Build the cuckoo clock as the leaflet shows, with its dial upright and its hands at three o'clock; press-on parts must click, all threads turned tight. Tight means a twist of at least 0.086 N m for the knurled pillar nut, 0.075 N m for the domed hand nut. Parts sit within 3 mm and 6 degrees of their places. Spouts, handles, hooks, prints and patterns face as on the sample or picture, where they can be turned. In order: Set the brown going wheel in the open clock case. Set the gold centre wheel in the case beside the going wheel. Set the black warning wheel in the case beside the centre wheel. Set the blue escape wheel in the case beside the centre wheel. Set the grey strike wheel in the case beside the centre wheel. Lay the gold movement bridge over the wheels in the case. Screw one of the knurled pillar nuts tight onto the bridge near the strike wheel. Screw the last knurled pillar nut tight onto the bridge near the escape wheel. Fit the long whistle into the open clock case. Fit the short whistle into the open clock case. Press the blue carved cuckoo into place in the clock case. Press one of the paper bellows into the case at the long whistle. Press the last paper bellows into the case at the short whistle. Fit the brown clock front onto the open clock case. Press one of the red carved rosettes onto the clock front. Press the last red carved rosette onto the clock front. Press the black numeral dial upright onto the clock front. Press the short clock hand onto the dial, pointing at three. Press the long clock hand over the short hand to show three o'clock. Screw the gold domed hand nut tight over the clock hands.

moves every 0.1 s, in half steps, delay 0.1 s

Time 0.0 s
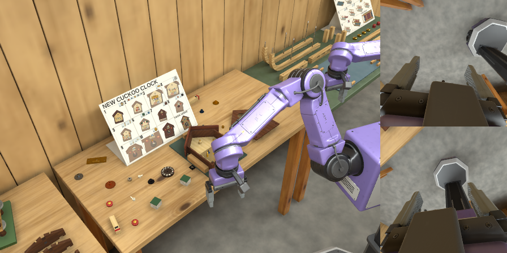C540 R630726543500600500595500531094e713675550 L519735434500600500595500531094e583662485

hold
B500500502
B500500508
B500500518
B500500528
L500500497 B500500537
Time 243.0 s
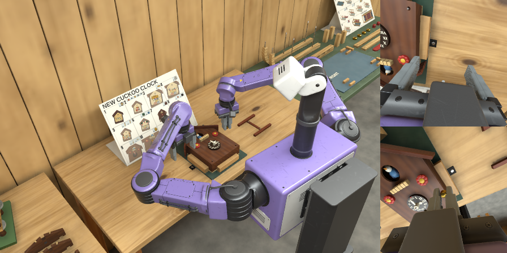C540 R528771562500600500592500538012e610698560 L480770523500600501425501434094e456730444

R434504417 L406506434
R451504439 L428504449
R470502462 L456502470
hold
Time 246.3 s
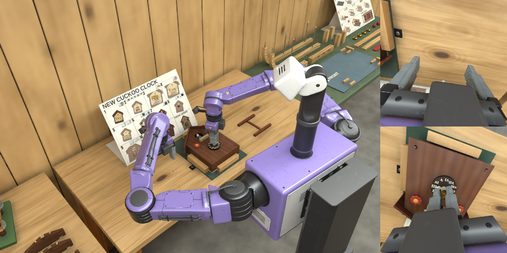C540 R515775546500600500454500411012e596703557 L461771510500600501425500434094e453731428

R499504501500602500500
R499504501500576500500
R499504501500564500500
R499504501500558500500
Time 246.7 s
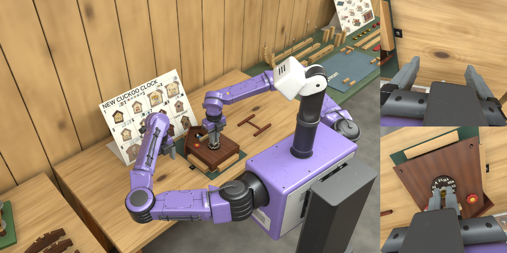C540 R515775546500600500415500448012e597703557 L461771510500600501425500434094e453731428

R499504501500562500500e501498499
R500504503500586500500
R500504503500616500500
R500504503500642500500
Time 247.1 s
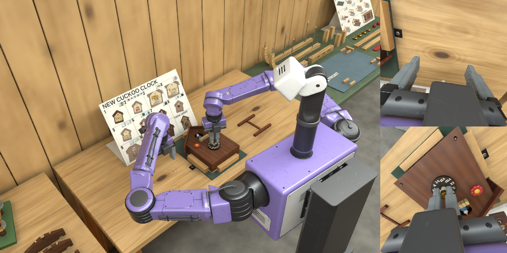C540 R515775546500600500402500481012e597703557 L461771510500600501425500434094e453731428

R500504503500656500500
R500504503500662500500
R500504503500658500500
R500504503500632500500
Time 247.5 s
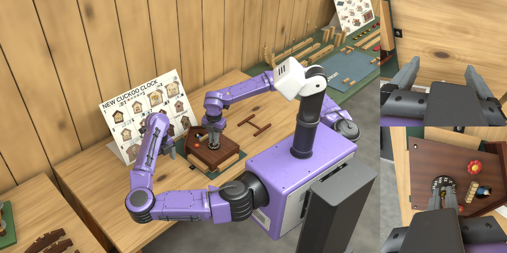C540 R515775546500600500417500556012e597704557 L461771510500600501425500434094e453731428

R501504501500602500500
R501504501500576500500
R501504501500564500500
R501504501500558500500
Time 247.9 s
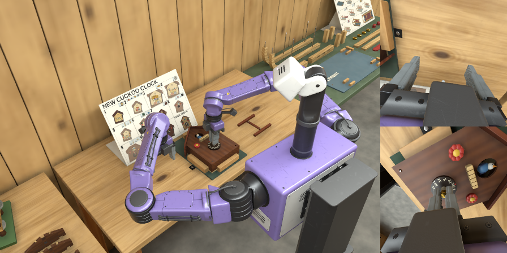C540 R515775546499600500458499591012e597704558 L461771510500600501425500434094e453731428

R501504501500554500500
R501504501500540500500
hold
hold
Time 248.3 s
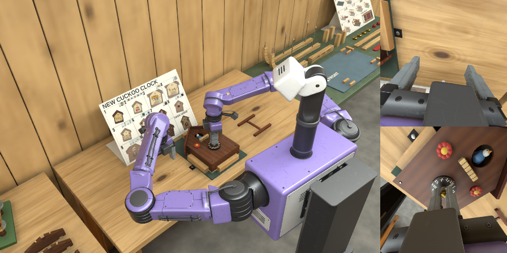C540 R515775547499600501483499598012e597705558 L461771510500600501425500434094e453731428

hold
hold
hold
R501502501500500500510
R501500501500492500508
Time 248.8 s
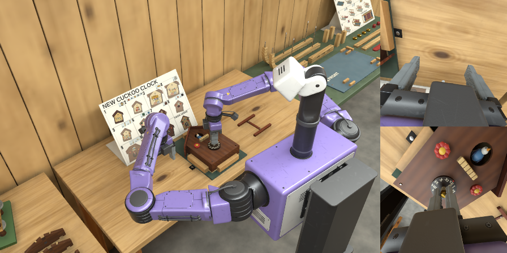C540 R515775547499600501485499599012e597705558 L461771510500600501425500434094e453731428

R501500501500454500500
R500498500500408500500
R500498500500370500500
R500498500500348500500
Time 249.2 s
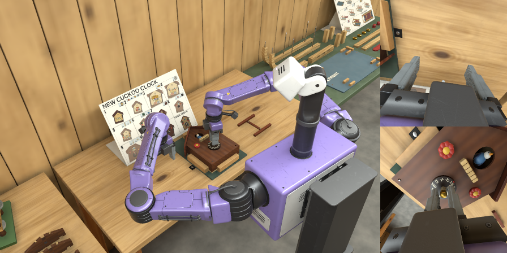C540 R515776547499600500469499595020e597705558 L461771511500600500425500434094e453731428

R500500500500340500500
R500500500500338500500
R500500500500338500500
R500500500500338500500
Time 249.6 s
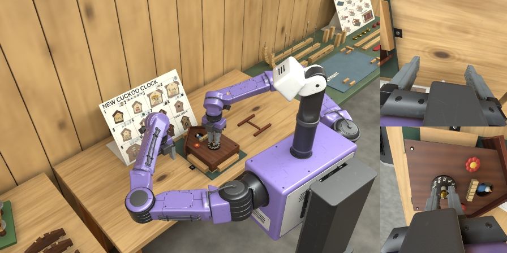C540 R515776547499600500410500544020e597704558 L461771511500600501425500434094e453731428

R500500500500338500500
R500500500500336500500
R500500500500336500500
R500500500500336500500
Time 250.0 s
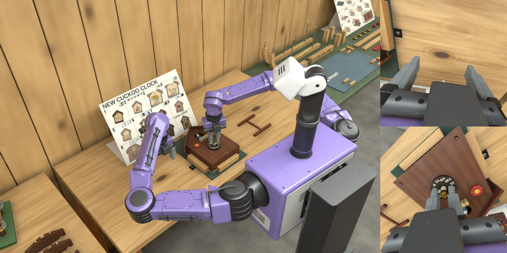C540 R515776547500600500407500463020e597703557 L461771511500600501425500434094e453731428

R501500499500338500500
R501500499500338500500
R500500500500338500500
R500500500500336500500
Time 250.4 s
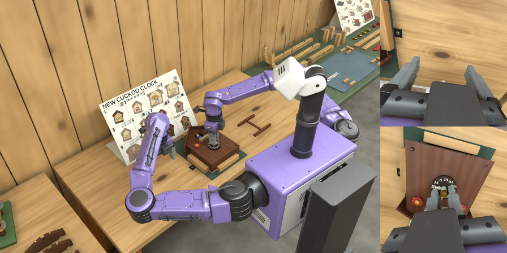C540 R515776547500600500466500406020e596703557 L461771511500600501425500434094e453731428

R500500500499336501500
R500500500500336500500
R500500500500338500500
R501500501500338500500
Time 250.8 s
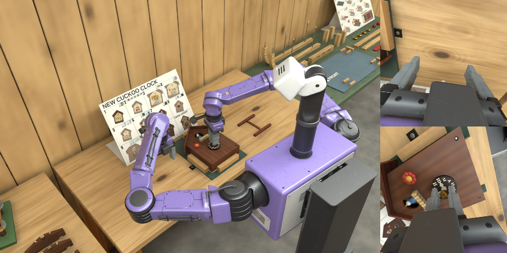C540 R515776547500600500549500413020e596702557 L461771511500600501425500434094e453731428

R501500499499338499500
R501500499499336499500
R500500500500336500500
R500498500500336500500
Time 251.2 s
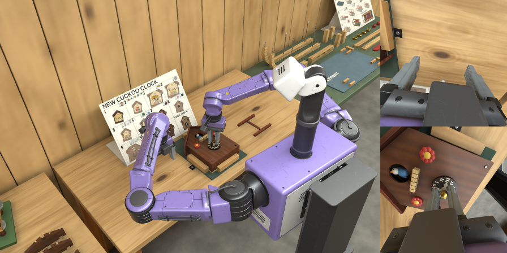C540 R515776547501600500598500478020e596702556 L461771511500600501425500434094e453731428

R500498500500338500500
R500498500500346500500
R500500500500384500500
R500500500500430500480
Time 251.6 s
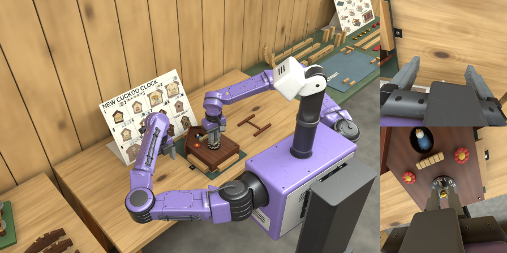C540 R515775547500600501581500558020e596701556 L461771511500600501425500434094e453731428

hold
hold
hold
hold
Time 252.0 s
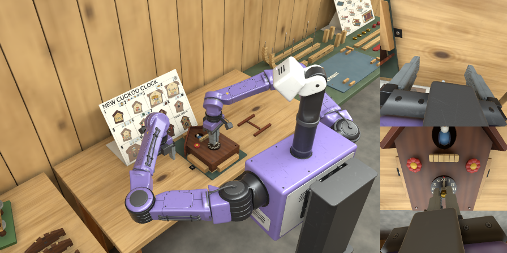C540 R515776547500600501560500580012e596701556 L461771511500600501425500434094e453731428

hold
R500500500500546500500
R501500501500594500500
R501500501500636500500
R500500500500654500500
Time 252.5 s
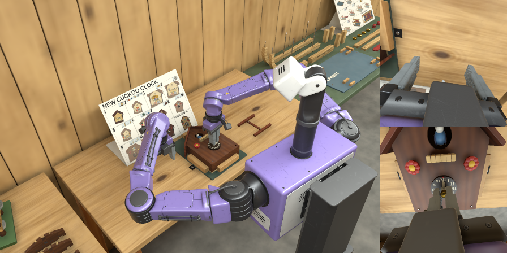C540 R515776547500600501572499569012e596701556 L461771511500600501425500434094e453731428

R500500500500660500500e499498499
R500500500500662500500
R500500500500662500500
R500500500500662500500
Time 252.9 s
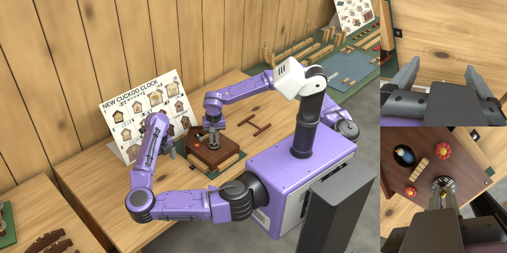C540 R515776547500600500600500496012e596701556 L461771511500600501425500434094e453731428

R500500500500662500500
R500500500500662500500
R500500500500664500500
R500500500500664500500
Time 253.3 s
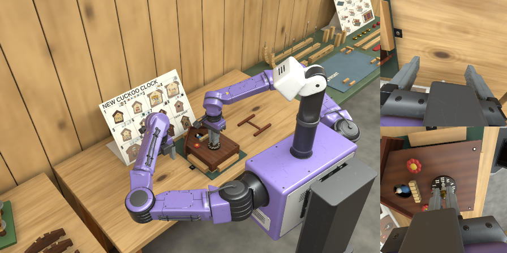C540 R515776547500600500564500423012e596702556 L461771511500600501425500434094e453731428

R500500500500664500500
R500500500500662500500
R500500500500662500500
R500500500500662500500
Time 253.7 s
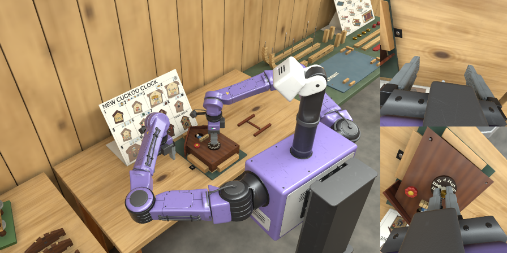C540 R515776547500600499484500401012e597703557 L461771511500600501425500434094e453731428

R499500501500664500500
R499500501500664500500
R499500501500664500500e499498499
R499500501500658500500
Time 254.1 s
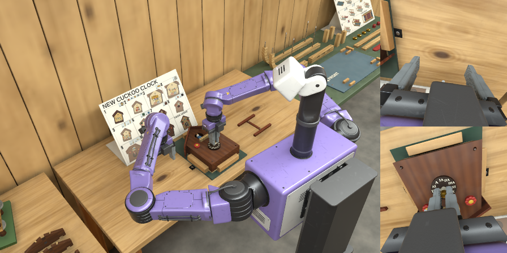C540 R515776546500600500416499446012e597703557 L461771510500600501425500434094e453731428

R499500501500632500500
R499500501500600500500
R499500501500576500500
R499500501500562500500
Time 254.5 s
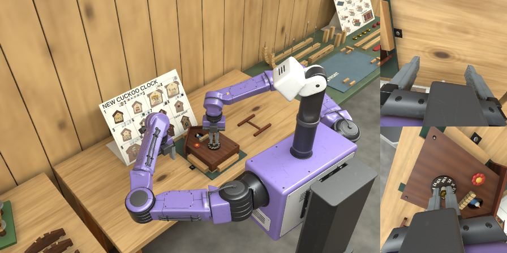C540 R515776546499600500401499517012e597703557 L461771510500600501425500434094e453731428

R501500501500556500500
R501500501500560500500
R501500501500586500500
R501500501500616500500
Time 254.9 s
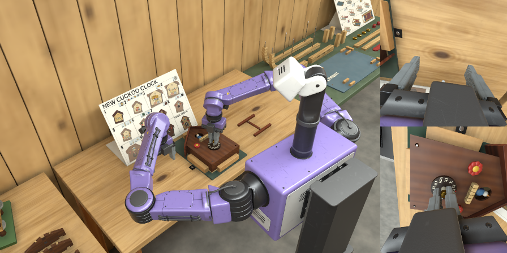C540 R515776546499600500412499547012e597703557 L461771510500600501425500434094e453731428

R501500501500642500500
R501500501500646500500
R501500501500614500500
hold
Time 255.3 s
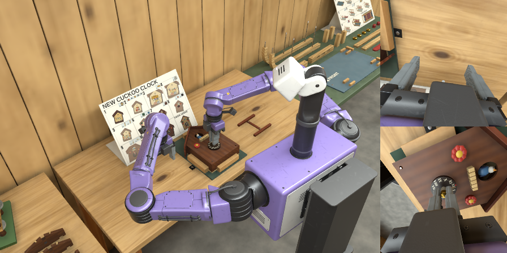C540 R515776546499600500457499590012e597704558 L461771510500600501425500434094e453731428

hold
hold
hold
hold
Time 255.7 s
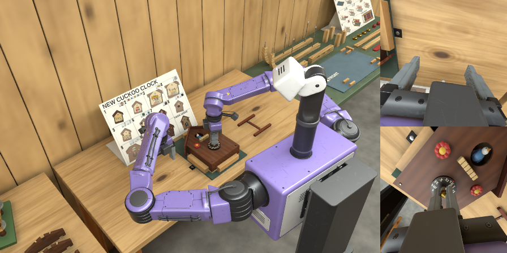C540 R515776547499600500485500599012e597705558 L461771510500600501425500434094e453731428

R501500501500500500510
R501500501500500500508
R500500500
hold
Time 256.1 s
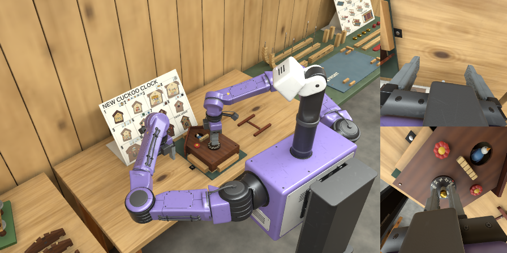C540 R515776547499600500486500599020e597705558 L461771511500600501425500434094e453731428

R499500499500492500500
R499500499500452500500
R500500500500406500500
R500498500500366500500
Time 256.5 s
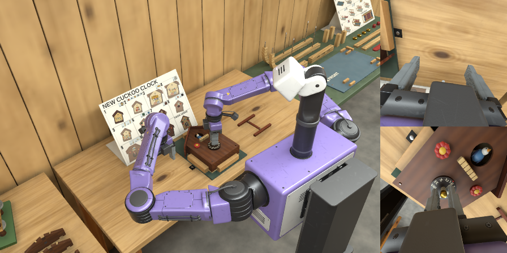C540 R515776547499600500481500598020e597705558 L461771511500600501425500434094e453731428

R500498500500346500500
R500500500500340500500
R500500500500336500500
R500500500500336500500
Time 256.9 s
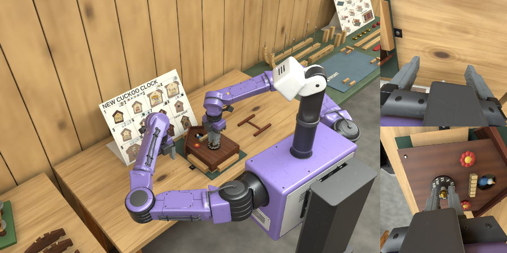C540 R515776547499600500421500561020e597704558 L461771511500600501425500434094e453731428

R501500499500334500500
R501500499500334500500
R501500499500334500500
R500500500500336500500
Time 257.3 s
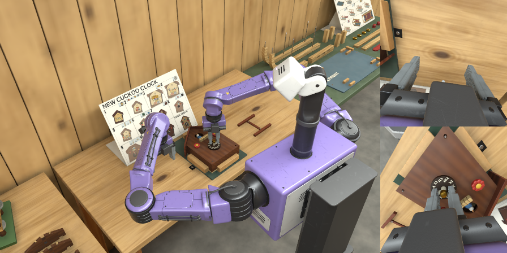C540 R515776547500600499402500481020e597703557 L461771511500600500425500434094e453731428

R500500500500336500500
R500500500499336501500
R500500500499334501500
R500500500499334501500
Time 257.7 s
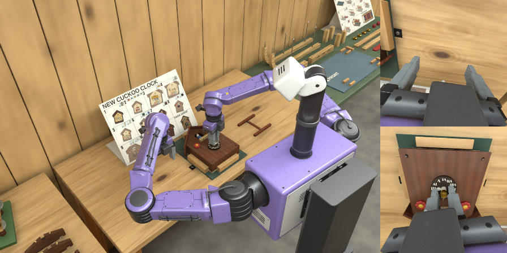C540 R515776547501600500450500413020e596703557 L461771511500600500425500434094e453731428

R501500501500334500500
R501500501500336500500
R500500500500336500500
R500500500500336500500
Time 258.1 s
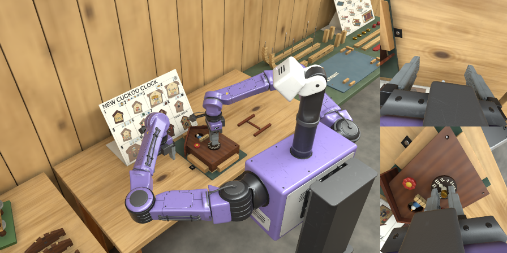C540 R515776547501600500533500406020e596702556 L461771511500600500425500434094e453731428

R500498500500334500500
R501498499500334500500
R501500499500342500500
R501500499500382500500
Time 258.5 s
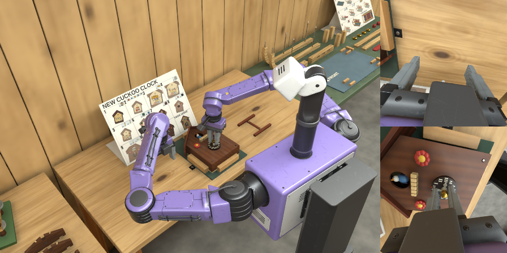C540 R515776547501600501593500463020e596702556 L461771511500600501425500434094e453731428

R500500500500430500479
hold
hold
hold
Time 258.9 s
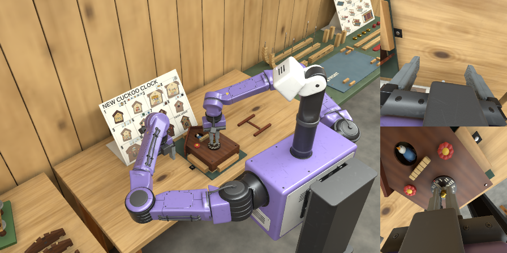C540 R515776547500600501599500513013e596701556 L461771511500600501425500434094e453731428

hold
hold
R500500500500546500500
R500500500500594500500
R500500500500636500500
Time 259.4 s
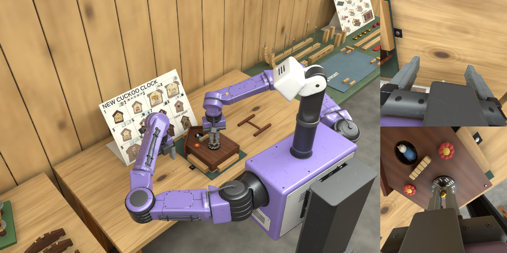C540 R515776547501600501599499511012e596701556 L461771511500600501425500434094e453731428

R500500500500656500500
R500500500500662500500
R500500500501664501500e503498500
R500500500501664501500
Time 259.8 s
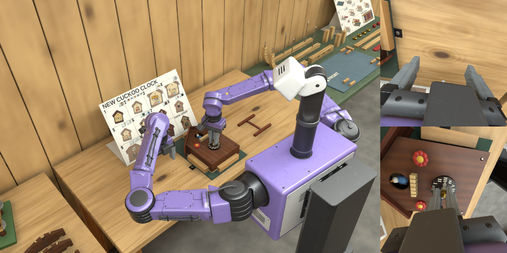C540 R515776547501600500581499442012e596702556 L461771511500600501425500434094e453731428

R500500500501666501500
R500500500500666500500
R500500500500666500500
R500500500500664500500
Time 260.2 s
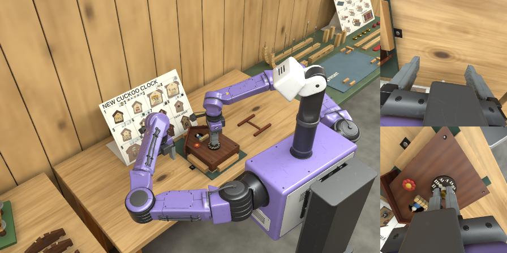C540 R515776547500600500509499400012e596702556 L461771511500600501425500434094e453732428

R500500500500664500500
R500500500500664500500
R500500500500666500500
R500500500500666500500
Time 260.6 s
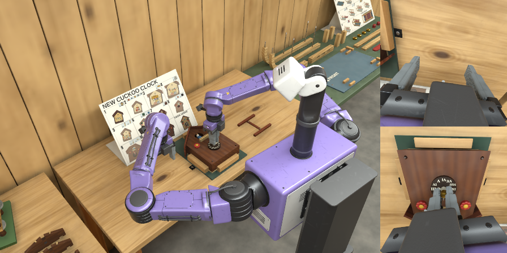C540 R515776547499600499431499428012e597703557 L461771511500600501425500434094e453732428

R500500500499666499500
R500500500499666499500
R500500500499666499500
R500500500500666500500
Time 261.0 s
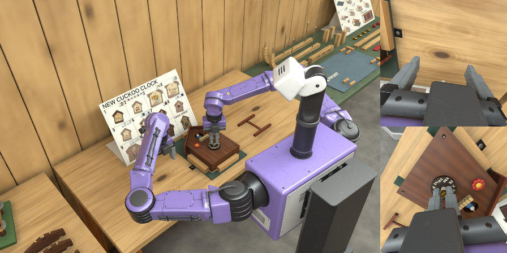C540 R515776547499600500400499505012e597704558 L461771511500600501425500434094e453732428

R500500500500664500500e500500500
R500500500500664500500
R500500500499658499500
R500500500499618499500
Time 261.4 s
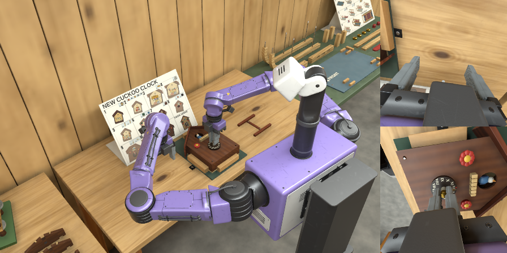C540 R515776547499600500438499579012e597704558 L461771511500600501425500434094e453732428

R500500500500572500500
hold
hold
hold
